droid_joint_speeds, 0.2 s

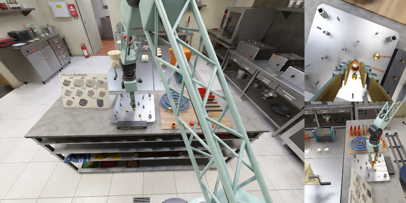R joints -25 42 100 0 38 103, 748 344 91, 0 0 -100, -98 -21 0, 30. Torso joints 169. Camera 64 208 726, 74 -2 -67, -3 -100 0

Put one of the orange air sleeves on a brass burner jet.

[0.00, 0.01, 0.00, 0.00, -0.01, 0.00, 1.00, 0.000]
